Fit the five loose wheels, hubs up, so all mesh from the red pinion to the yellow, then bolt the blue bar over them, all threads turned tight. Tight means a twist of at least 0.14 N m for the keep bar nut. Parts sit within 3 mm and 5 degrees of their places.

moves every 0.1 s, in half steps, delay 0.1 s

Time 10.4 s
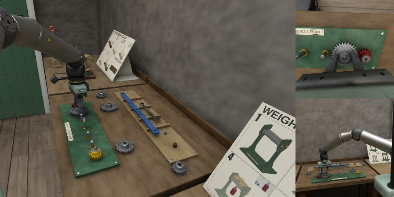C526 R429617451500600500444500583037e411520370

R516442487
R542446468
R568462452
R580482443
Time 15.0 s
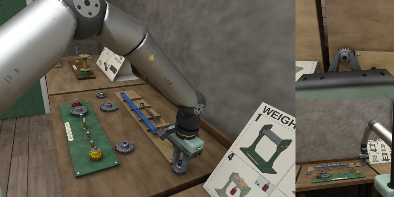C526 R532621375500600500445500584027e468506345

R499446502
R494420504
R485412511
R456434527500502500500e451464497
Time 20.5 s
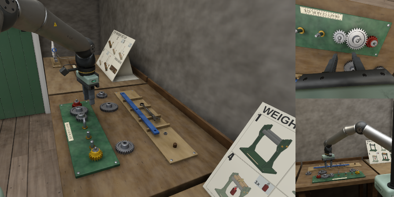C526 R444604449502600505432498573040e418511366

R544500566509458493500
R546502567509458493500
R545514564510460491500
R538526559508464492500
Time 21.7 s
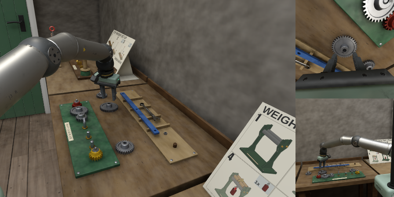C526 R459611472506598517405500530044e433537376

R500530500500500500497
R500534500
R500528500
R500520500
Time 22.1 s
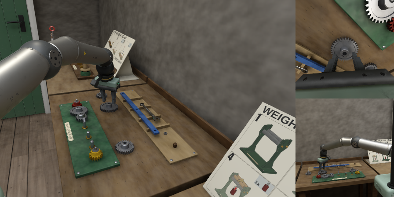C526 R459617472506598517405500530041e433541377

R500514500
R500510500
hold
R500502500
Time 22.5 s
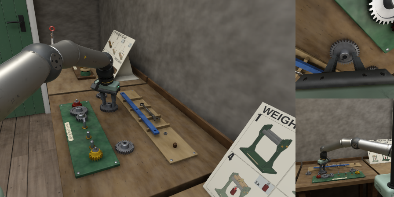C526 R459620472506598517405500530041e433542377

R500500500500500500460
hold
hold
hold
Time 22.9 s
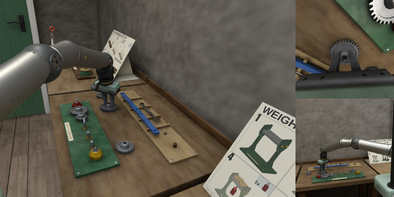C526 R459620472506598517405500530026e433542377

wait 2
R500474500
R499446497
R497416492
R494406484500504500500
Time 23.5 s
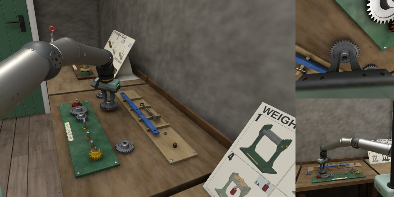C526 R459615472506598517405500530027e433539376

R487432458500512500500
R478468432500518500500
R471490414500522500500
R470496407500526500500e447408450
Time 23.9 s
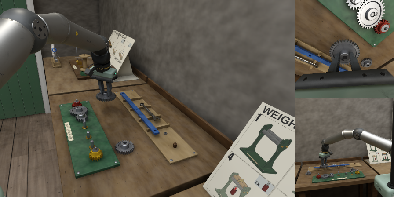C526 R456602461507598517408500540027e425513367

R468500400500526500500
R468500400498526499500
R470500401497526501500
R469502404497526501500
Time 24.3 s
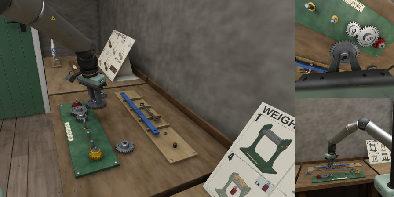C526 R450602442510598516417500555027e417500358

R473500419498522499500
R481500442500516500500
R490500468
R496498488
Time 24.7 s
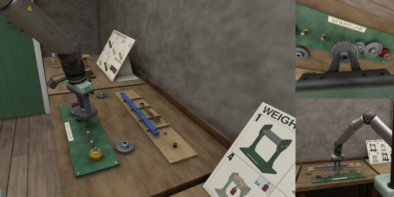C526 R444602425513598514427500568027e410491349

R499498497498502499500
R500498500
R499498502500500500500
hold
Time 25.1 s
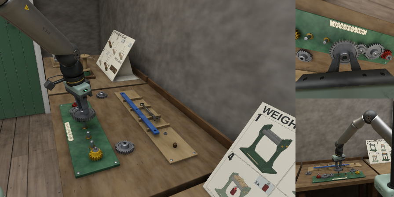C526 R443602423513598513428500569027e410490348

R500502500
R500512500
R500518500
R500520500
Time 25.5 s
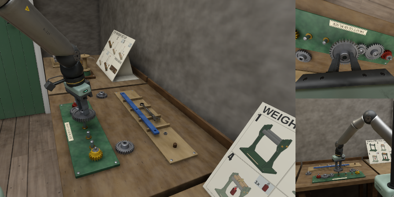C526 R443604423513598513428500569027e410491349

R500518500
R500518500
R500516500
R500512500
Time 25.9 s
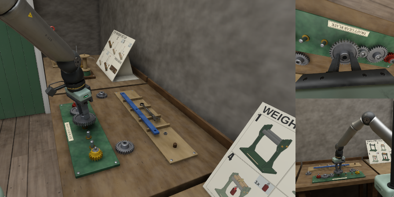C526 R443609423513598513428500569027e410493352

R498512499
R500514500
R500516500
R500514500
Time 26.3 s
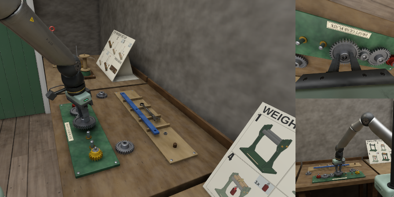C526 R443612423513598513428500569026e411494353

R500512500
R500510500
R500506500
R500502500
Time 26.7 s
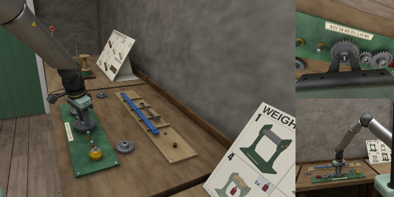C526 R443616423513598513428500569026e411496354

R500500500
hold
hold
R500502500500500500510
hold
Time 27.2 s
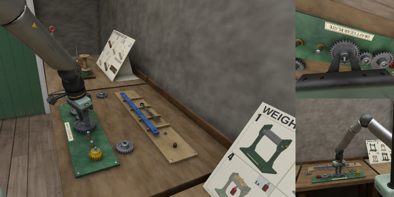C526 R443616423513598513428500569026e411496355

hold
hold
R500494500
R500472500
R500450506502506501500
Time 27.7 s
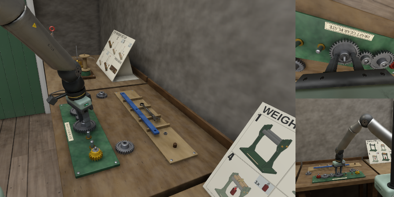C526 R443616423513598513428500569036e411496355

R500442530510526506500
R501450559520550510503
R502472579525566517500e484520517
R498492588528574521500
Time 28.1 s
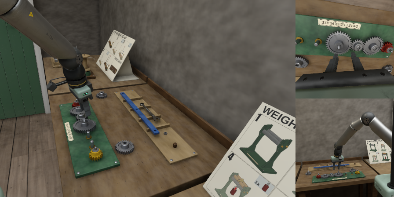C526 R444605430512598518443491582040e410494352

R500500593529576525500
R500498593530576528500
R503498592531576530500
R501500591529574534503
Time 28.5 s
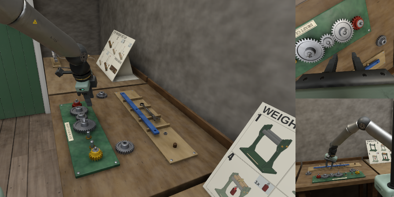C526 R444603450509594533499467594039e407502359

R501500590528572538500
R501500591529570540500
R501498591528570542500
R503498590526568546500
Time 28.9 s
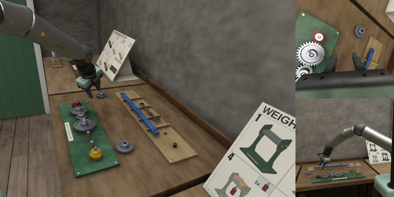C526 R443603470506588548558458570042e408513366

R503498592527566548500
R503502590527564550503
R503512586524560551500
R503524575519550547500
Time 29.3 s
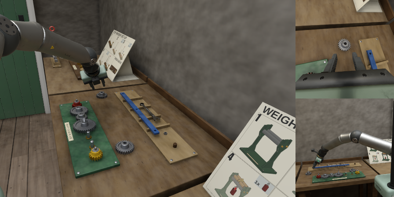C526 R444603490504579562595477523042e411527373

R501532548514532530500
R502534520508514512500
R502520505
hold
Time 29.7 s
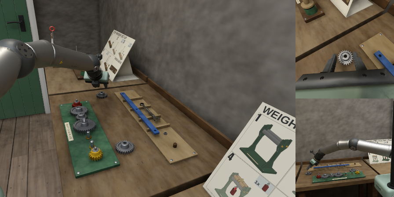C526 R444609501502573569600500497045e415541378

hold
hold
R500516506500500500497
R499532513500500500496
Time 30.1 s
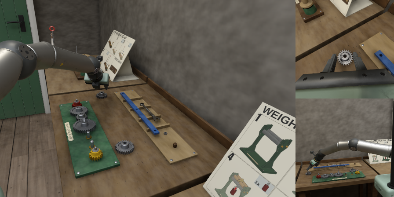C526 R444610501502572569600500497045e416541378

R500536515
R501526513
R501520509
R500516504
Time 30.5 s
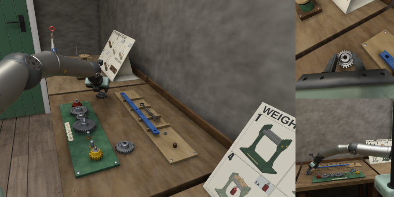C526 R444616504502572569600500497041e418550379

R501510503
R501506503
hold
hold
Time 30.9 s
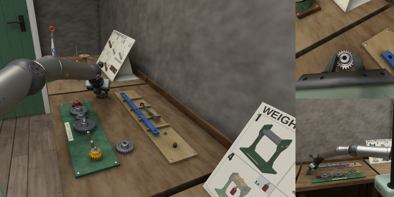C526 R444619504503572569600500497041e419553380

R498498499500500500460
R498500499500500500460
R500500500500500500473
hold
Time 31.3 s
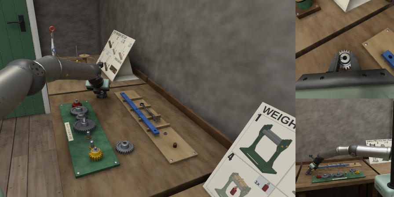C526 R444619504502572569600500497027e419553380

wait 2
R500474500
R500444500
R499414491
R503410477
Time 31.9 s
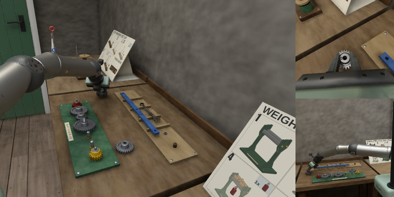C526 R444613504502572569600500497027e419549379

R506434450500502500500e465396475
R507472422e465390466
R507492405500504500500
R508498397
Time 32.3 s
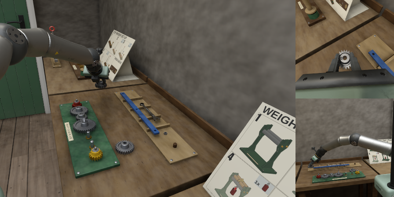C526 R445600494503572569600500496027e412528374

R508500393499502502500
R510502394499504502500
R508502393498504499500e537420444
R506502392e511434448
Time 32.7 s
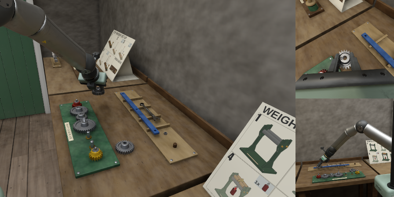C526 R447599471504572569600501493027e418505362

R507502390498502499500e480448455
R511502392
R509500395500504500500
R512500394
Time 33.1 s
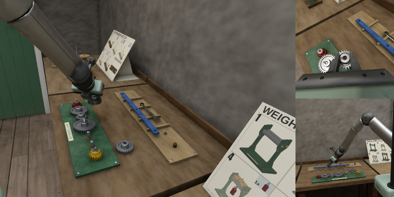C526 R448600448506573569600500492027e415492351

R510500394500504500500
R512500394500504500500
R510506398500504500500
R510514404
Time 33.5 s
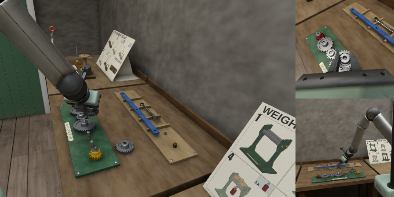C526 R450600421508572569599500489027e410484340

R507524431500502500500
R504534465
R503530488
Re490512513
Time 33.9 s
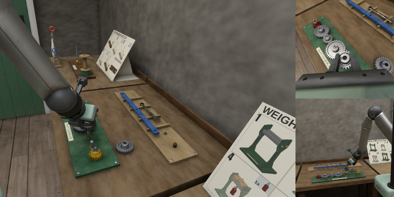C526 R451605409508572569599500488027e409484341

hold
hold
R499506502
R497512501500502500500
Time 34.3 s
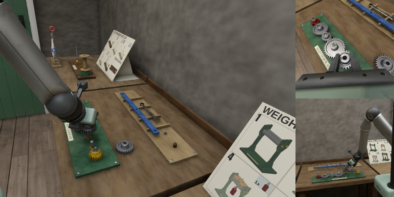C526 R451606409508572569599500488027e407487344

R497516501
R498516499
R500516500
R500516500
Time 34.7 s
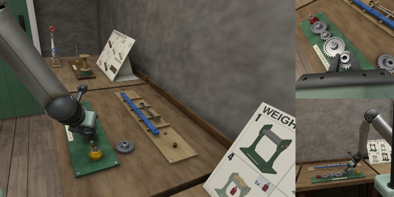C526 R451609409509572568599500487027e406489346

R500516500
R500514500
R500512500
R500510500
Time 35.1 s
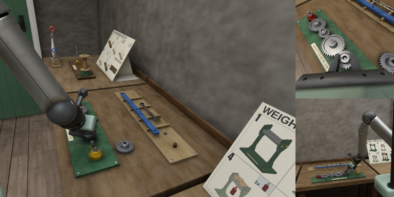C526 R451613409509572568599500487027e406492349

R500506500
R500504500
hold
hold
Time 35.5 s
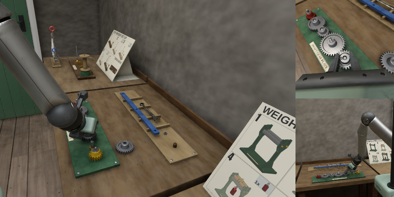C526 R451615409509572568599500487027e405493351

R500502500500500500510
hold
hold
hold
R500486500
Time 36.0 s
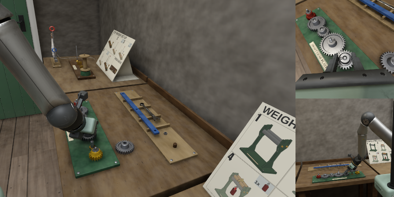C526 R451615409509572569599500487037e405494351

R500464500
R510448498491488490500
R526446494479466474500
R541460489470448463503
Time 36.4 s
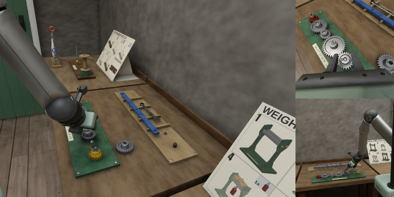C526 R452607408508575566600494494037e409485341

R547484485466440462500
R549498486466436462500e529498499
R549504486465430464500e505514519
R550504484462426467503e495524533
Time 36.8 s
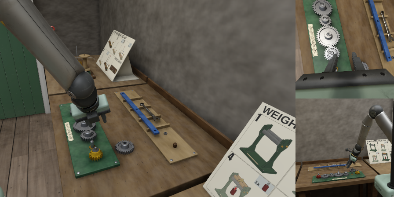C526 R461603406506586551589473536040e416482339

R553504481462420471500e499528539
R553504481463416476500
R553504481463416480500
R553506481465416485503
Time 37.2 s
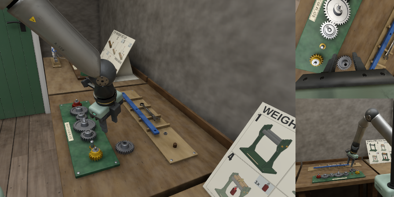C526 R474604402502597525537476590043e417490348

R552516480466420492500
R546526484471428497500
R527534492481454499500e524536532
R512532496491478501500e512528522
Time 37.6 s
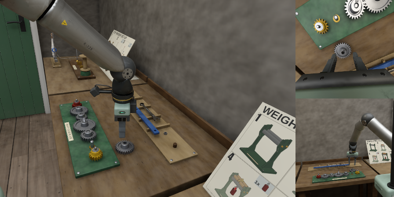C526 R484607399500600504485496599046e424496354

R503520499e504514510
R503506499
hold
hold
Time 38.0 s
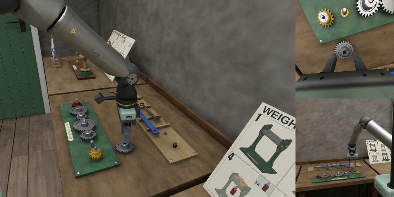C526 R486612398500600500475500597046e425500357

R500516500500500500497
R498532499500500500495
R500534500
R500526500
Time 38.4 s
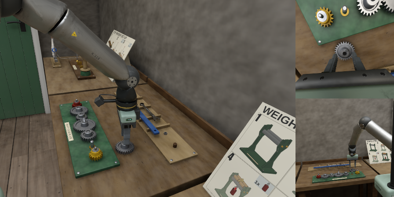C526 R486615398500600500475500597041e426501358

R500520500
R500516500
R500510500
hold
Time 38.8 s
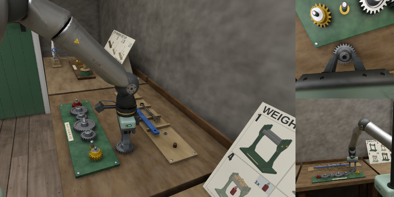C526 R486620398500600500475500597041e428503360

R500502500
R500500500500500500460
hold
hold
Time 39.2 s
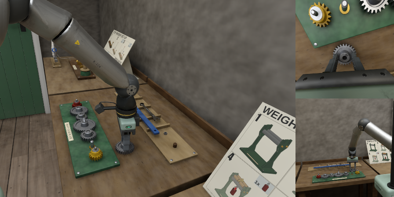C526 R486621398500600500475500597026e428504360

hold
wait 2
R500470500
R498440499
R486414498e468456467
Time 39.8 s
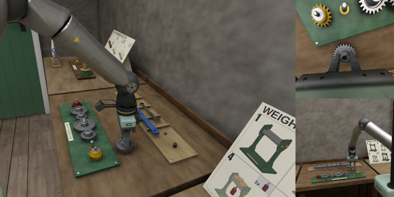C526 R486616398500600500475500597026e427503360

R469410496500502500500
R435438490500504500500
R408476485500506500500
R396502485500506500500
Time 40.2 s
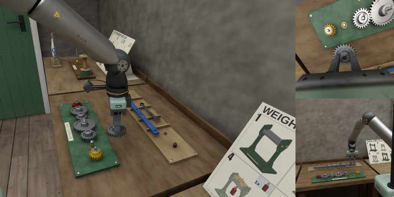C526 R472602396500600500478500598026e416490349

R402512485e443484476
R433526489499502502500e463500495
R469534496e487510510
R494524500500502500500e500510511
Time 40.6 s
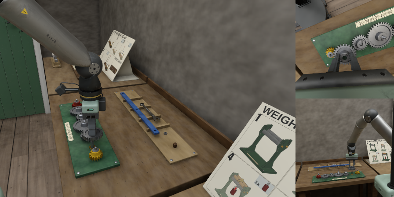C526 R458606394499600500480500598026e408489346

R498508499e501504503
Re502500501
hold
hold
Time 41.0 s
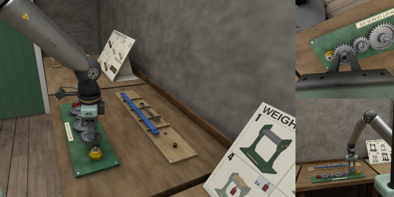C526 R457608394500600500481500598026e407490347

R501504498
R501510498
R501514498
R500516500
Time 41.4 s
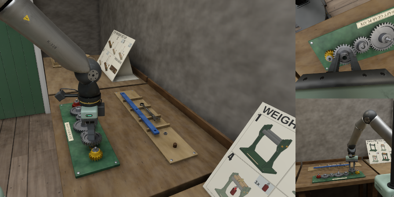C526 R457610394500600500481500598026e408490348

R502516501
R502514501
R500514500
R500514500
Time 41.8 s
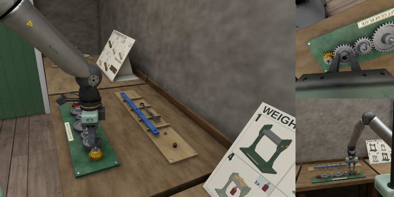C526 R458614394500600500481500598026e409492350

R500512500
R500510500
R500506500
R500502500
